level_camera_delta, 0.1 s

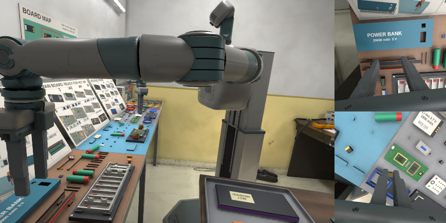R -163 277 1200, 0 100 1, -42 -1 91, 12. L -277 255 361, 0 100 0, -4 0 100, 50. Base. Camera 352, 2 21 98, 100 -7 0

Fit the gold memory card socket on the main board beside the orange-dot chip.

R511500417499464499488 L500500500500500500500 B500500500
